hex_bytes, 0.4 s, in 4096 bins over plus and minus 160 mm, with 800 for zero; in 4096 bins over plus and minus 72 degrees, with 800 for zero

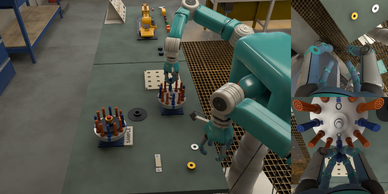R 118 752 1087, 0 100 4, -73 -3 68, 6, tips 0 -10 122, 10 0 123, 0 9 123, -10 0 123. L 207 632 518, -1 100 0, -19 0 98, 45, tips 0 29 123, 29 0 123, 0 -29 123, -29 0 123. Base. Camera 890, -1 62 78, 100 2 0

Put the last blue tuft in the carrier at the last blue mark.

802802866800800800FFF80076C8518C48008828008D088D72580088F800800800800800800A4A800800800800800800800800800800800800800800800
